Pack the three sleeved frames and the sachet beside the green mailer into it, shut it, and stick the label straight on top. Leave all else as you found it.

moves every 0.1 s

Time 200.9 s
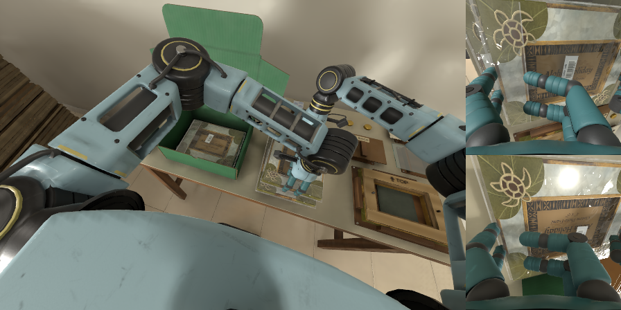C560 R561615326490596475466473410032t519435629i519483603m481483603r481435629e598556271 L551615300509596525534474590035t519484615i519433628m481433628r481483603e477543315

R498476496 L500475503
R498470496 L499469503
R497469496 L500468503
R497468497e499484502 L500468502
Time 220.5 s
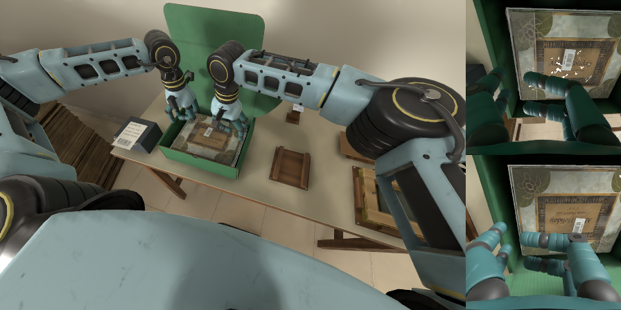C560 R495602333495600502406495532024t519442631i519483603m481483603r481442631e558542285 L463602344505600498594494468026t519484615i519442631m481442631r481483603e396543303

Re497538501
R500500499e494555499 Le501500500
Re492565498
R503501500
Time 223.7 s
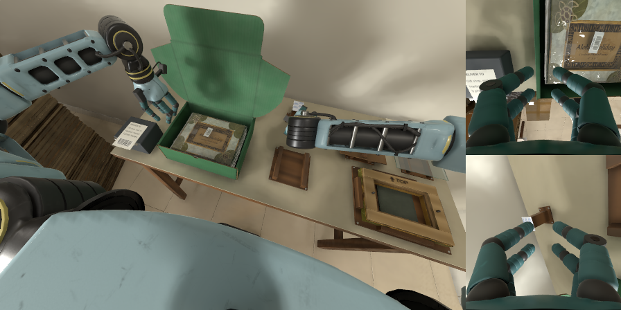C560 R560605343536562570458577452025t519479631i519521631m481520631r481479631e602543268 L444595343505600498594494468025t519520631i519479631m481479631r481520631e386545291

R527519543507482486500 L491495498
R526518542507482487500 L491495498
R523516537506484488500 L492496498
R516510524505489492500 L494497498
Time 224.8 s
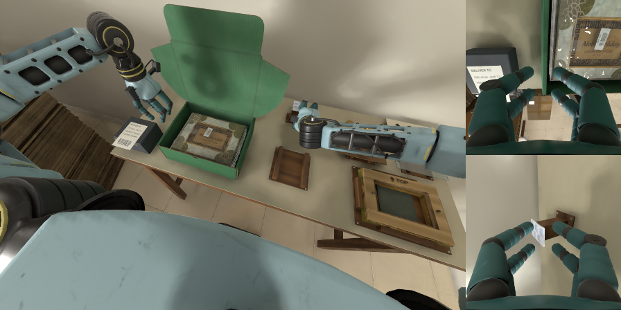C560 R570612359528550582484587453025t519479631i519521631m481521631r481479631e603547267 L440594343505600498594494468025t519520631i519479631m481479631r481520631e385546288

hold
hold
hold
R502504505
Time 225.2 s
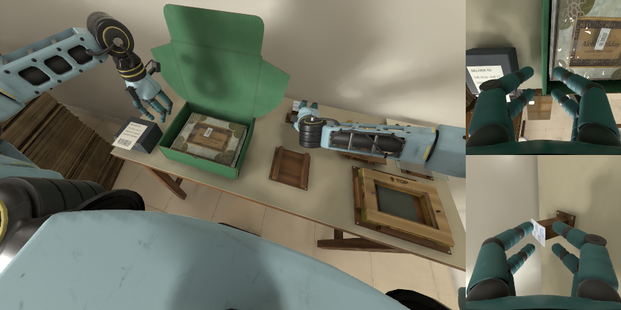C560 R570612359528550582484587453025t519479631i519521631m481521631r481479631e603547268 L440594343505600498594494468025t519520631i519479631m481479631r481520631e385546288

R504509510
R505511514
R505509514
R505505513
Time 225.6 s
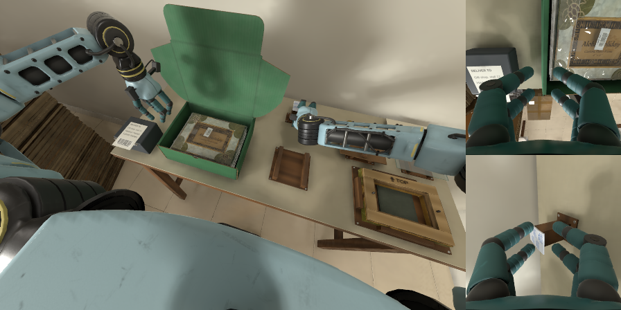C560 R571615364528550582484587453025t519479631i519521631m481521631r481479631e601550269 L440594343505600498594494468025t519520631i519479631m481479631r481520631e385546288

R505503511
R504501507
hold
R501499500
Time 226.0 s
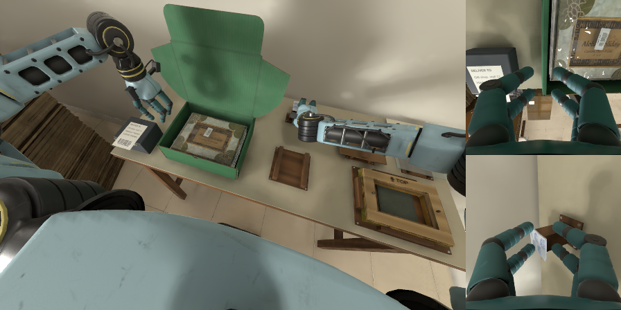C560 R572616367528550582484587453025t519479631i519521631m481521631r481479631e600551270 L440594343505600498594494468025t519520631i519479631m481479631r481520631e385546288

hold
R500499499
Rt500505500i500495500m500495500r500505500
hold
Rt500505500i500494500m500494500
Rt500505500i500494500m500494500r500505500
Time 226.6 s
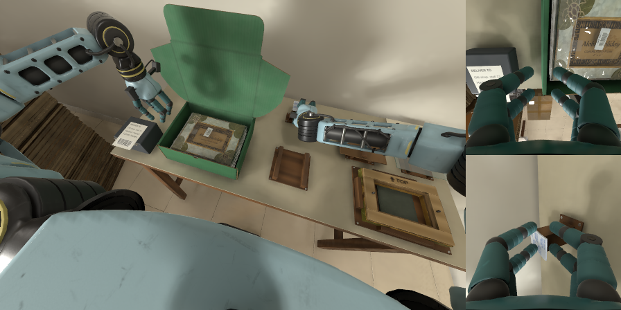C560 R572616367528550582484587453015t519484631i519515631m481515631r481484631e600551270 L440594343505600498594494468025t519520631i519479631m481479631r481520631e385546288

Rt500505500i500495500m500495500r500505500
Rt500505500i500494500m500494500r500505500
Rt500505500i500494500m500494500r500505500
Rt500505500i500494500m500494500r500505500
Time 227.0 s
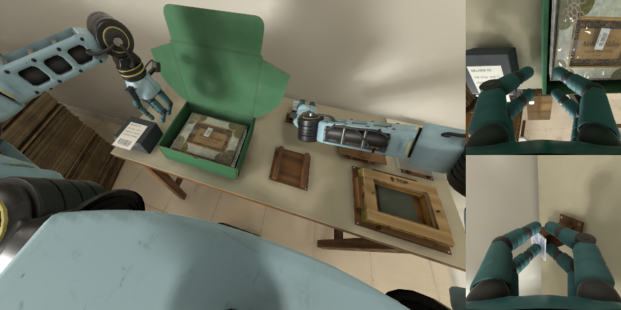C560 R572616367528550582484587453004t519490631i519510631m481510631r481489631e600551270 L440594343505600498594494468025t519520631i519479631m481479631r481520631e385546288

Rt500505500i500494500m500494500r500505500
Rt500505500i500494500m500494500r500506500
R501498499t500505500i500494500m500493500
R500492498t500506500i500494499m500493499r500503499
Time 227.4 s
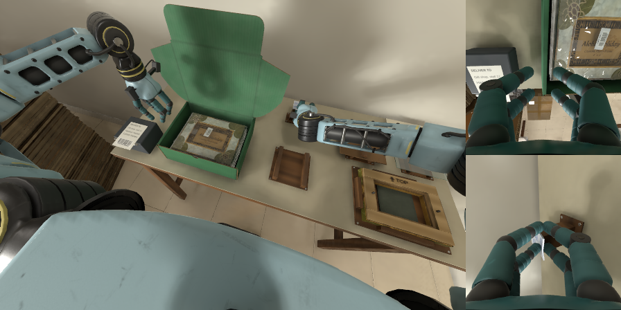C560 R572615367528550582484587453000t519494632i519506633m481506633r481489633e600551271 L440594343505600498594494468025t519520631i519479631m481479631r481520631e385546288

R500484496t500504498i500493497m500493497r500508497
R498475490t500509496i500486494m500487494r500515494e506483495 Le501501501
R496470485t500512494i500480490m500482491r500521491
R495468481t500514493i500478488m500479489r500523489
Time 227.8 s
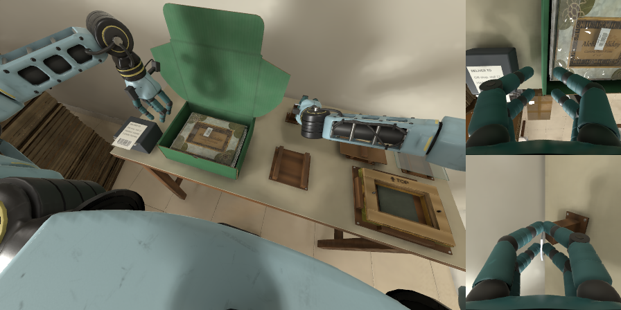C560 R571607364528550582484587453000t519495632i519506633m481505633r481489633e602545269 L440593343505600498594494468025t519520631i519479631m481479631r481520631e385546288

R495470482r500523489
R497479487
R499489493
hold
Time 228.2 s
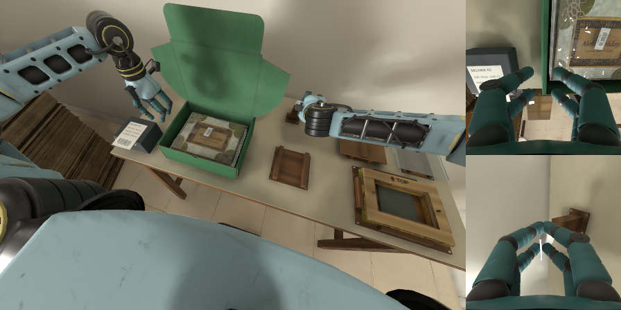C560 R570600360528550582484587453000t519495632i519505633m481505633r481489633e604541266 L440593343505600498594494468025t519520631i519479631m481479631r481520631e385546288

hold
hold
hold
hold
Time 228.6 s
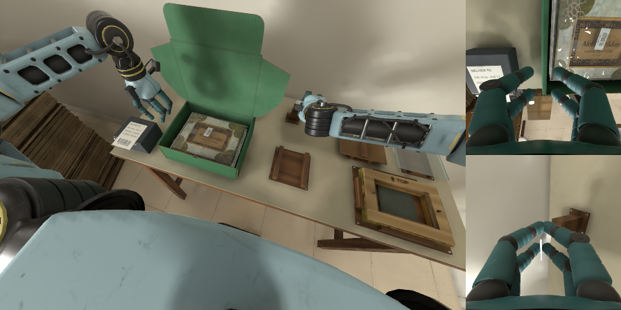C560 R570600360528550582484587453000t519495632i519505633m481505633r481489633e604541266 L440593343505600498594494468025t519520631i519479631m481479631r481520631e385546288

hold
hold
hold
hold
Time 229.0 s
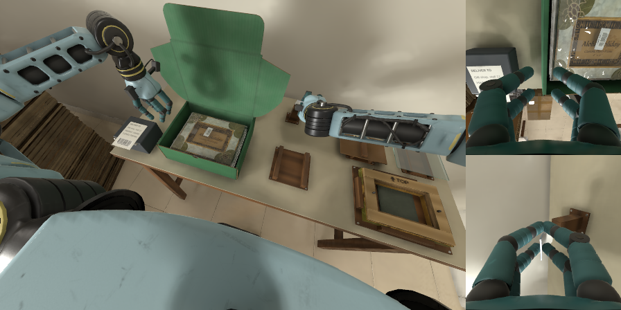C560 R570600360528550582484587453000t519495632i519505633m481505633r481489633e604541266 L440593343505600498594494468025t519520631i519479631m481479631r481520631e385546288

hold
hold
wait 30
R491496485498495500500
R480492470496491500500
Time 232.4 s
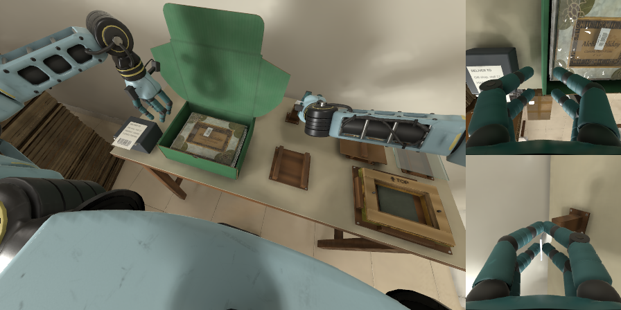C560 R570600360528550582484587453000t519495632i519505633m481505633r481489633e605541266 L440593343505600498594494468025t519520631i519479631m481479631r481520631e385546288

R470487455494486499500
R466485449493484499500e512481482
R464485446493482499500e511480481
R462486447493482499500
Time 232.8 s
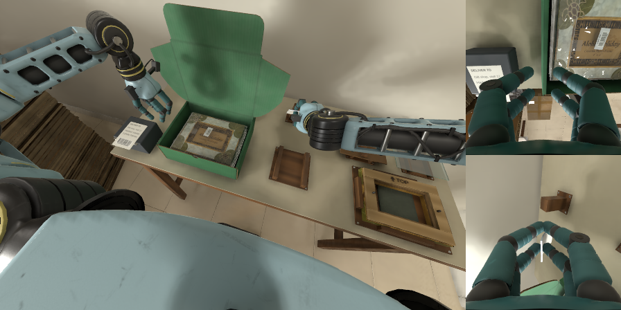C560 R559596346515555582493583445000t519495632i519505633m481505633r481489633e609535260 L440593343505600498594494468025t519520631i519479631m481479631r481520631e385546288

R458487450492481499500
R453488457491479499500
R447491468490478499500
R442495480490478498500
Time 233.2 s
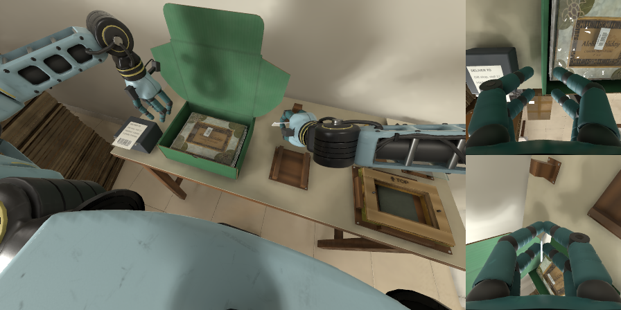C560 R541592329495564577509577437000t519495632i519505633m481505633r481490633e609529257 L440593343505600498594494468025t519520631i519479631m481479631r481520631e385546289

R438498494491478498500
R435501504491478499500
R435502511491478499500
R435503512491478499500
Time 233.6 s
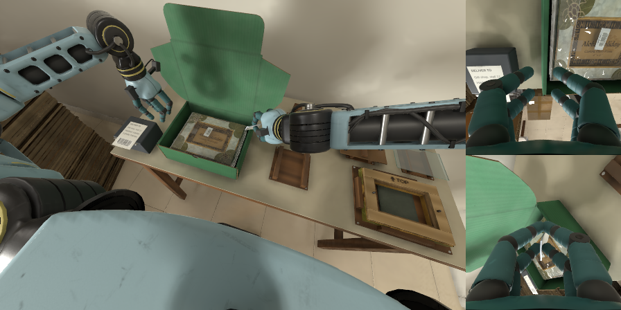C560 R522592328481571568526570433000t519495632i519505633m481505633r481490633e598525267 L440593343505600498594494468025t519520631i519479631m481479631r481520631e385546288

R436505513492479500500
R439509512493481500500
R450519509494485500500e461510523
R463530505496490500500
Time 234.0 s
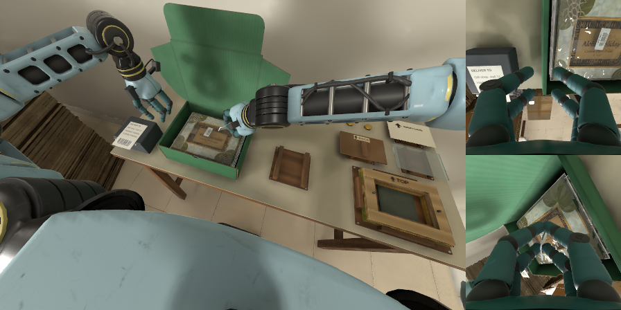C560 R499596333466578552544562435000t519495632i519505633m481505633r481490633e583526276 L440593343505600498594494468025t519520631i519479631m481479631r481520631e385546288

R478537501
R488538499500498501500
R496534498
R499528498
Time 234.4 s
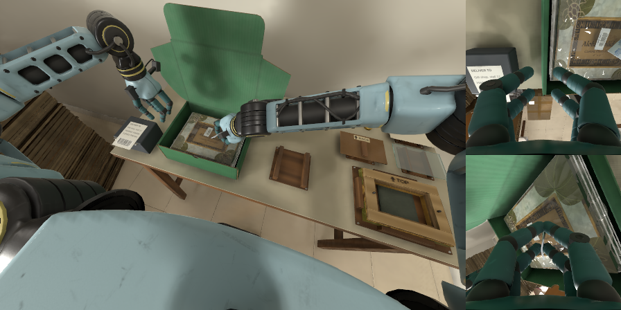C560 R492608334464579549546561436000t519495632i519505633m481505633r481490633e577533281 L440593343505600498594494468025t519520631i519479631m481479631r481520631e385546288

R500518498
hold
hold
hold
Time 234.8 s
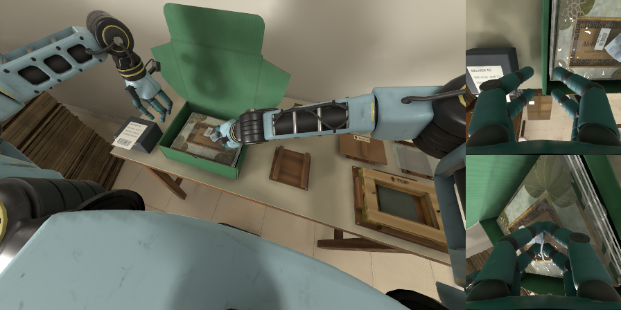C560 R492613334464579550546561436000t519495632i519505633m481505633r481490633e577537282 L440593343505600498594494468025t519520631i519479631m481479631r481520631e385546288

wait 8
Rt500512494i500480489m500480489r500521490
Rt500504497i500490494m500491494r500512494
Rt500491499i500506498m500507498r500497498
Rt500485499i500515498m500515498r500489498
Rm500516499r500488499
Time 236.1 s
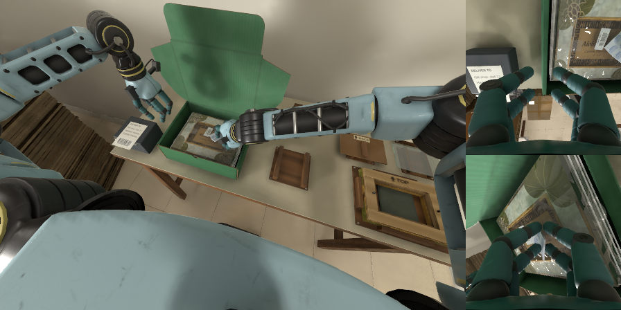C560 R492613334464579550546561436006t519488631i519510631m481511631r481488631e577537282 L440593343505600498594494468025t519520631i519479631m481479631r481520631e385546288

Ri500511500m500512500
Rt500497500m500505500r500496500
hold
R502498497i500503500
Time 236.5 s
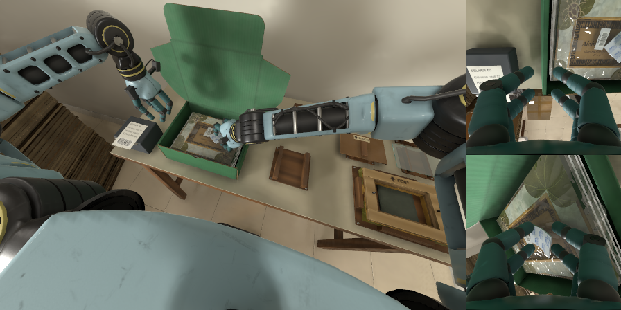C560 R492613334464579550546561436023t519480631i519519631m481519631r481479631e577536282 L440593343505600498594494468025t519520631i519479631m481479631r481520631e385546288

R505490493m500503500
R510481487m500503501
R515469481i500501500m500501500
R519462475
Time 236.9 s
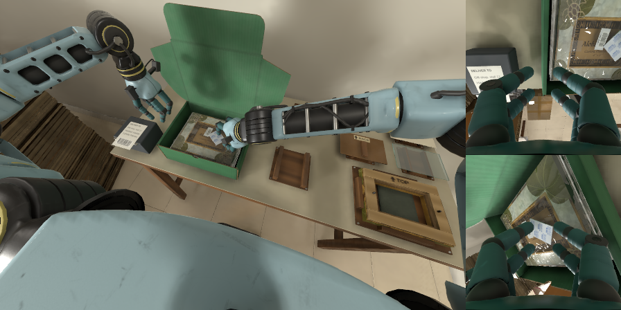C560 R496606329464579550546562436026t519480631i519522631m481522631r481479631e581533279 L440593343505600498594494468025t519520631i519479631m481479631r481520631e385546288

R524456472499502500500i500499500m500499500
R529457472497506499500
R533464477495512498500
R535473482493516497500
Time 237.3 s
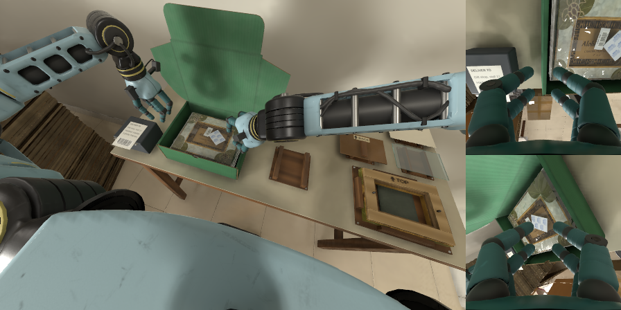C560 R505592321469581550541559430025t519480631i519521631m481521631r481479631e590523272 L440593343505600498594494468025t519520631i519479631m481479631r481520631e385546288

R535480486491519496500
R535483489491520496500e509483484
R534484490491521496500e507484485
R534485490491521496500e507486485
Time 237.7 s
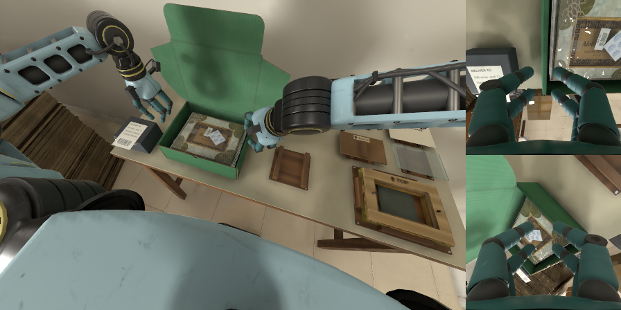C560 R518587317484587547525550417025t519480631i519521631m481521631r481479631e594517265 L440593343505600498594494468025t519520631i519479631m481479631r481520631e385546288

R533486490492520496500e507489486
R530488491493518497500e506491488
R520492494495512498500
hold
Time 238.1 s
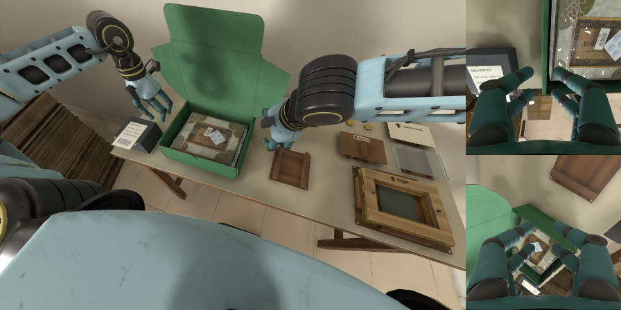C560 R527583314495590542510543410025t519479631i519521631m481521631r481479631e597513261 L440593343505600498594494468025t519520631i519479631m481479631r481520631e385546289

hold
R500499499
hold
hold
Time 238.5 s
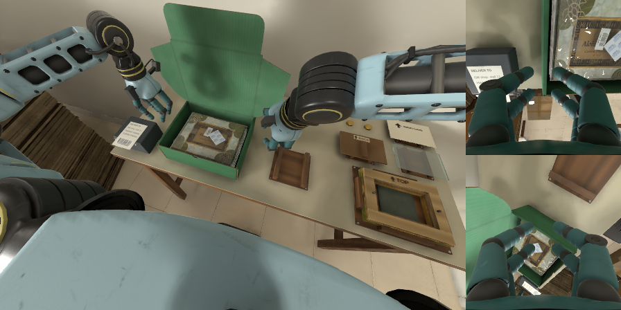C560 R527583314495591542509542410025t519479631i519521631m481521631r481479631e597513261 L440593343505600498594494468025t519520631i519479631m481479631r481520631e385546288

R501495499e500497501 L501495499e501495501
R501490499e500491501 L501489499e501490501
R501483499e500484501 L501482499e500482501
R501477498e500478500 L501476498e500477501
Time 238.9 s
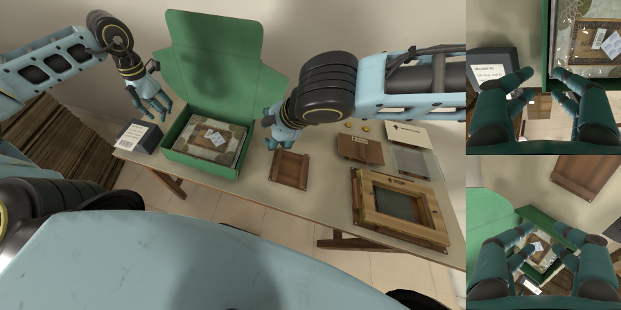C560 R527583314495591542509542410025t519479631i519521631m481521631r481479631e597514260 L440593343505600498594494468025t519520631i519479631m481479631r481520631e385547288

R501471498e500474499 L501471498e501474501
R500468498e500473499 L501468498e501473501
R500470499e500474500 L500470499e501474501
R501472499e500475500 L500472499e501474501
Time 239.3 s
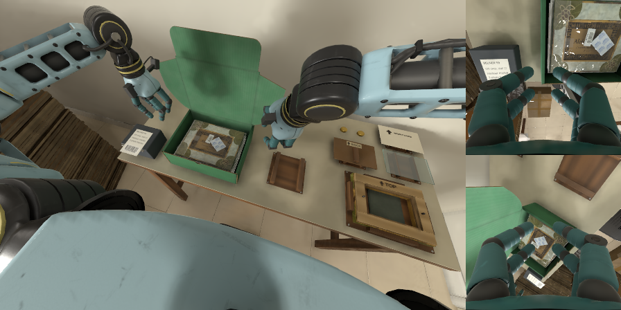C560 R527581314495591542509542410025t519479631i519521631m481521631r481479631e597514260 L440591343505600498594494468025t519520631i519479631m481479631r481520631e385546289

R501474499e500475500 L500474499e501475501
R501475499e500476500 L501475499e501475501
R501476498e500477501 L501476498e501476501
R501476498e500476501 L501475498e501475501
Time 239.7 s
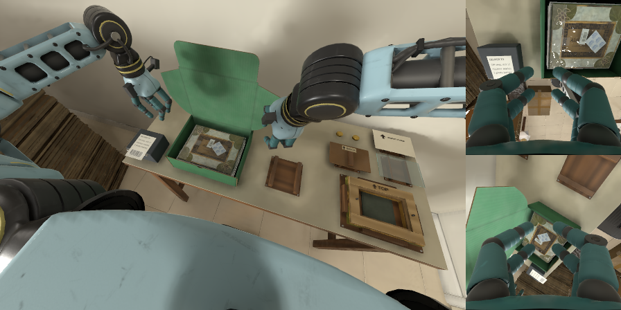C560 R527581314495591542509542410025t519479631i519521631m481521631r481479631e597514260 L440591343505600498594494468025t519520631i519479631m481479631r481520631e385546288

R501474498e500475501 L501473499e500474501
R500473499e500474501 L501472499e501473501
R500473499e500474501 L501473499e501473501
R501474499e500474501 L500474498e500473500
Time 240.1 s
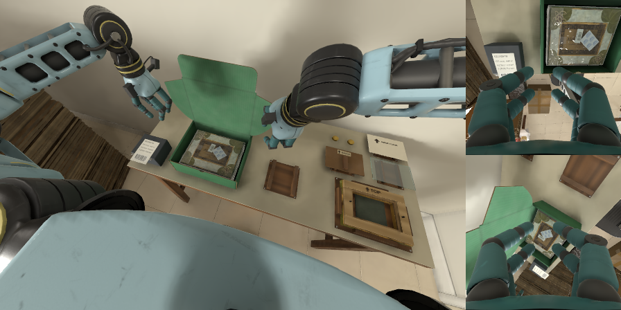C560 R527581315495591542509542410025t519479631i519521631m481521631r481479631e597514260 L440591343505600498594494468025t519520631i519479631m481479631r481520631e385547289

R501473498e500473500 L500473498e500473501
R501474498e500474500 L500473498e500473501
R501474498e500475500 L501473499e501474501
R501475498e500476501 L501475499e501475501
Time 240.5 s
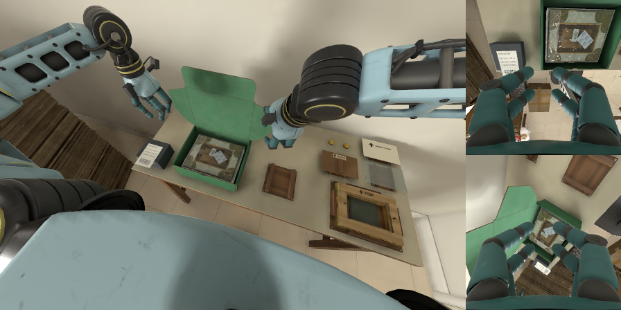C560 R527581314495591542509542410025t519479631i519521631m481521631r481479631e597514260 L440591343505600498594494468025t519520631i519479631m481479631r481520631e385546288

R501477499e500476502 L501477499e501475501
R500482499e499477503 L501481498e500476500
R500488498e499484502 L501487498e500483500
hold
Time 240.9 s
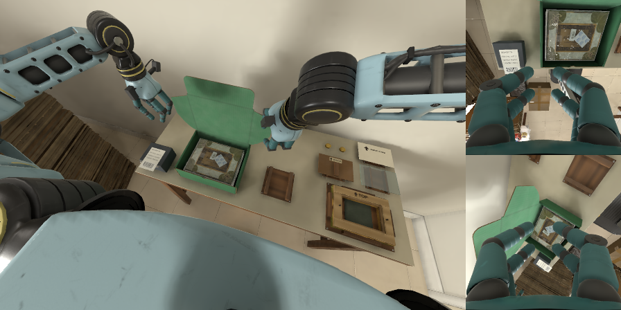C560 R527583314495591542509542410025t519479631i519521631m481521631r481479631e597513261 L440593343505600498594494468025t519520631i519479631m481479631r481520631e385546288

R501498498
R501499499
hold
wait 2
B499502501
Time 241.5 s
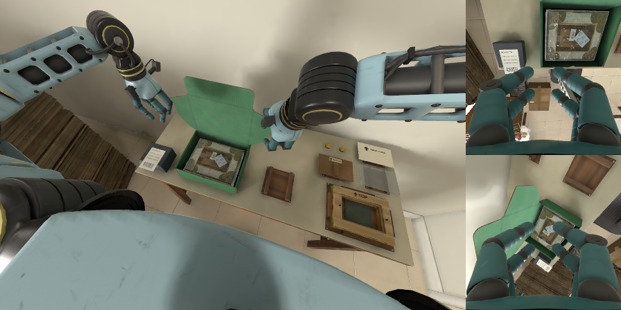C560 R527583314495591542509542410025t519479631i519521631m481521631r481479631e597513261 L440593343505600498594494468025t519520631i519479631m481479631r481520631e385546288

B497510502
B493523505
B488535507
B485545510
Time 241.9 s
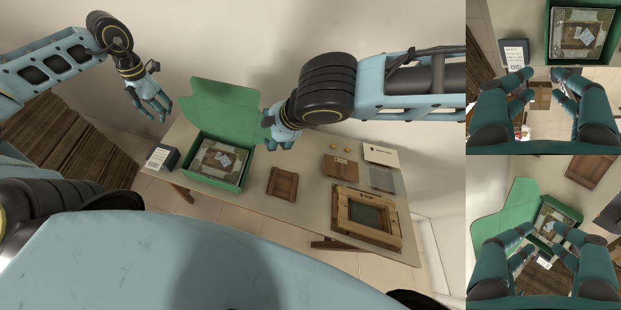C560 R526583314495591542509542410025t519479631i519521631m481521631r481479631e591513261 L439593343504600498594495468025t519520631i519479631m481479631r481520631e379546288

B483551511
L496500499 B482554512
B482552511
B484548511
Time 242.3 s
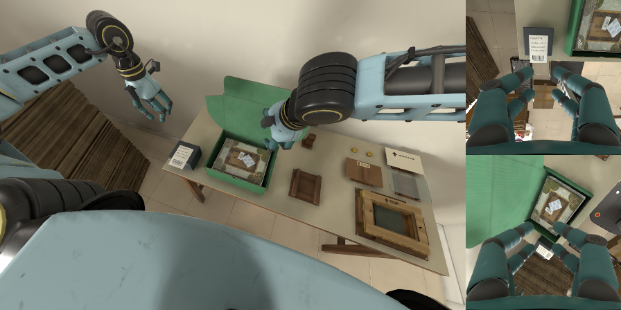C560 R527583314496591542510542410025t519479631i519521631m481521631r481479631e598513260 L440593343506600498594494468025t519520631i519479631m481479631r481520631e386546288

B486540509
B490529507
B494517504
hold
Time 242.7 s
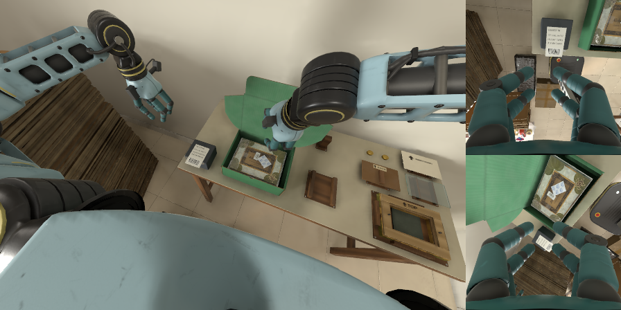C560 R528583314496591542509542410025t519479631i519521631m481521631r481479631e600514260 L441593343506600498594494468025t519520631i519479631m481479631r481520631e387545289

hold
hold
hold
hold
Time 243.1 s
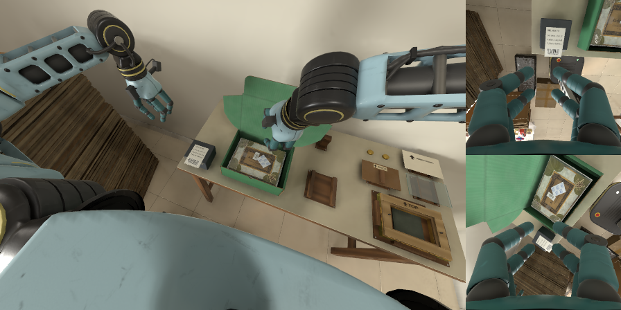C560 R527583314495591542509542410025t519479631i519521631m481521631r481479631e596513260 L440593343505600498594495467025t519520631i519479631m481479631r481520631e384545288

hold
hold
hold
hold
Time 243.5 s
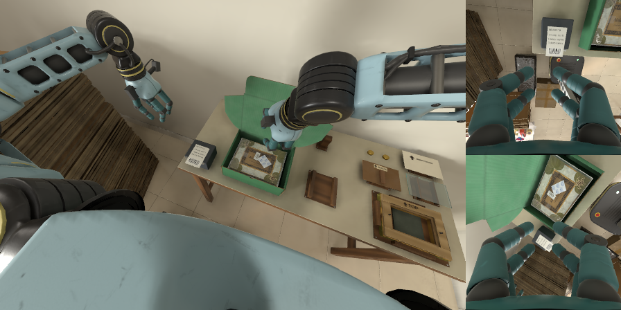C560 R527583314496591542509542410025t519479631i519521631m481521631r481479631e597513261 L440593343505600498594494468025t519520631i519479631m481479631r481520631e386546288

hold
hold
hold
R503498503500501500500 L507501505498493498500
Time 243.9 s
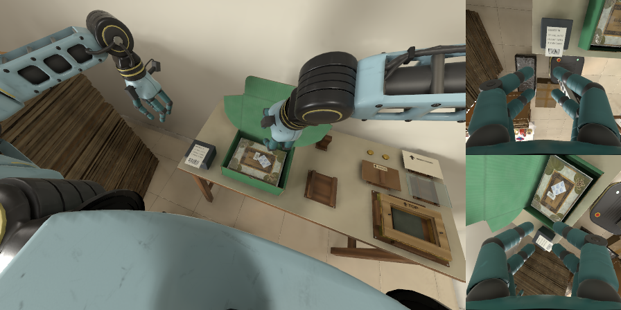C560 R527583314495591542509542410025t519479631i519521631m481521631r481479631e596513261 L440593343505600498594494468025t519520631i519479631m481479631r481520631e385546288

R507496507499503500500 L516503512495486496500
R512495513499505500500 L523505518493481494500
R515493517499506500500 L525506520493479493500
R517493519499507500500 L524506519494479493500
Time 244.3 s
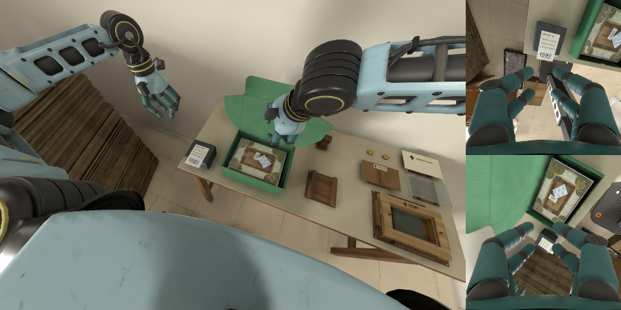C560 R529582318497591541506541409025t519479631i519521631m481521631r481479631e597514261 L445594347511599493598488483025t519520631i519479631m481479631r481520631e389544295

R516491519499507500500 L522506518494479493500
R516491519498508500500 L522505517494479493500
R516491520498508500500 L522505518493479493500
R517491521499507500500e497500503 L523505519493479493500
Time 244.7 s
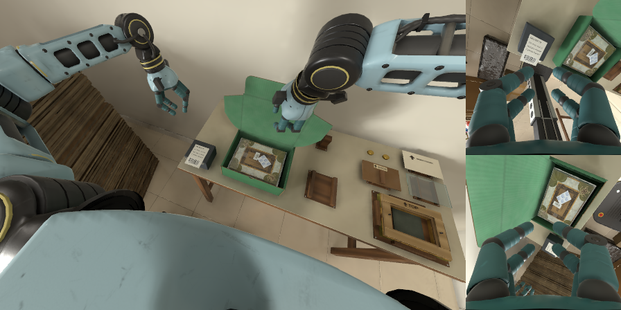C560 R535579326501592539497539408025t519479631i519521631m481521631r481479631e597515261 L454597355522597488597479513025t519520631i519479631m481479631r481520631e394543301

R518492521499507500500e497500503 L524506519494479494500
R518492521499507501500e496500503 L524506518494479494500
R518493521499508500500 L523506518494479494500
R517494520499508500500 L523505518494479493500
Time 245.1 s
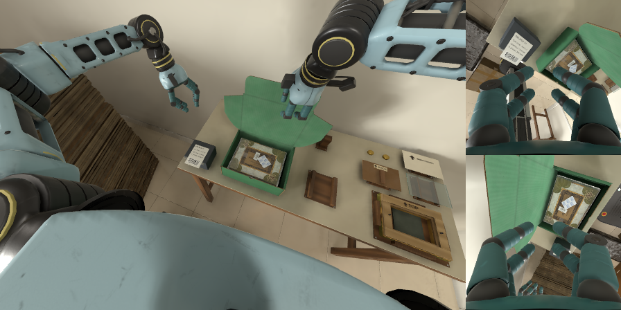C560 R541576333503593537489537408025t519479631i519521631m481521631r481479631e596515262 L462599361532594487589475539025t519520631i519479631m481479631r481520631e400544306

R517494521499508500500 L523505518494479493500
R517496521498508500500 L523506518493479493500
R518496521498508500500 L523506518493479493500e517501513
R518497521499508500500 L523506518493478493500
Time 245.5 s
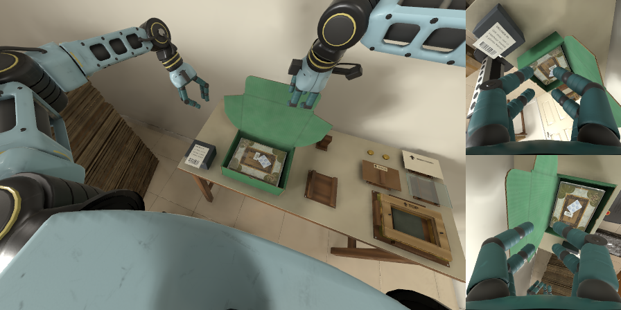C560 R547575341507594534480534408025t519479631i519521631m481521631r481479631e594516265 L470602368543590488574473562025t519520631i519479631m481479631r481520631e405545311

R518498521499508500500 L523505518494478493500
R518499521499508500500 L523506517494478493500
R517499521499507500500 L523505517494479493500
R516499520499507500500 L523506517494479493500
